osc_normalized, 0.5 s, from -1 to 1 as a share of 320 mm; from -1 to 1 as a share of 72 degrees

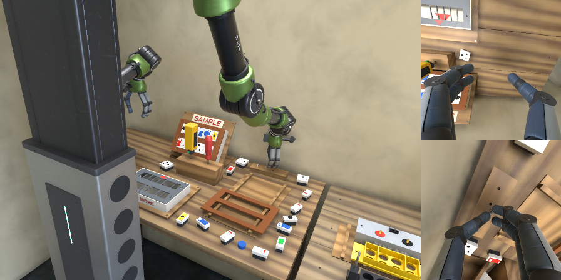R 610 -254 55, -3 -1 -100, -83 -56 3, 1, tips 0 -9 145, 12 11 147, -12 7 146. L 374 268 251, 0 0 -100, 0 100 0, 60, tips 0 39 146, 12 -38 147, -12 -38 147. Base. Camera -527 -574 676, 80 44 -41, 49 -87 3

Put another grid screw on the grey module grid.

[-0.204, 0.310, 0.216, 0.041, 0.011, 0.333, 1.00, 0.000, 0.000, 0.000, 0.000, 0.000, 0.000, 0.000, 0.000, 0.000, 0.000, 0.000, 0.000, 0.000, 0.000, 0.000, 0.05, 0.000, 0.000, 0.000, 0.000, 0.000, 0.000, 0.000, 0.000, 0.000, 0.000, 0.000, 0.000]
